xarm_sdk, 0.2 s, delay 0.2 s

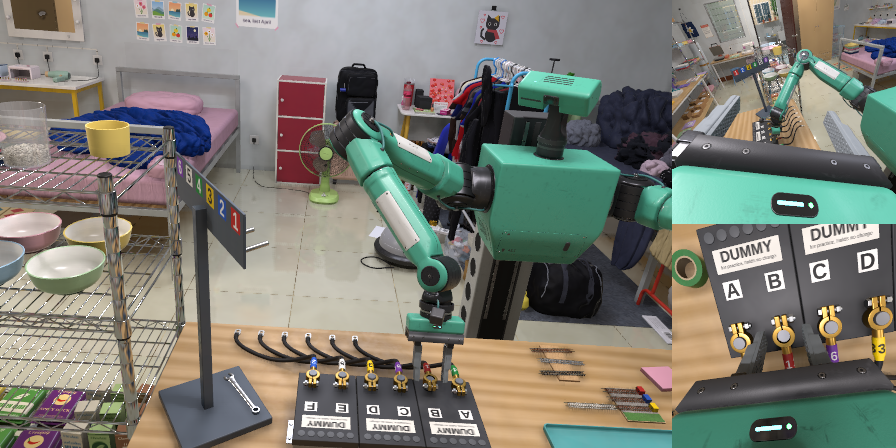R 598 -378 105, 34 -1 -94, -2 -100 0, 46. L 526 108 665, -19 -97 -13, -91 23 -35, 110. Base. Camera 1433 -620 789, -92 3 -40, 0 100 7
right.set_servo_cartesian([597.8, -377.8, 105.5, 180.0, -19.8, -1.3])
right.set_gripper_position(356)
left.set_servo_cartesian([526.1, 108.2, 665.0, -110.7, -68.1, -171.8])
left.set_gripper_position(850)
base.move(0.0, 0.0, 0.0)

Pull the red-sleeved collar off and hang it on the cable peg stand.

right.set_servo_cartesian([599.5, -378.3, 98.7, 180.0, -19.9, -1.3])
left.set_servo_cartesian([525.7, 108.2, 665.1, -110.4, -68.0, -172.0])
